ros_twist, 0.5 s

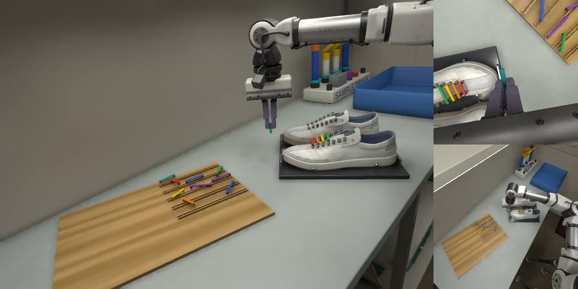R 693 -251 947, 1 0 -100, 80 59 1, 5. Base. Camera 261 297 1212, 71 -58 -40, -67 -72 -14

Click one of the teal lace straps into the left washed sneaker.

twist: {linear: {x: -0.177, y: -0.168, z: -0.011}, angular: {x: 0.00, y: 0.00, z: -0.05}}
gripper: {position: 0.000}
cmd_vel: {linear: {x: 0.000, y: 0.000}, angular: {z: 0.000}}
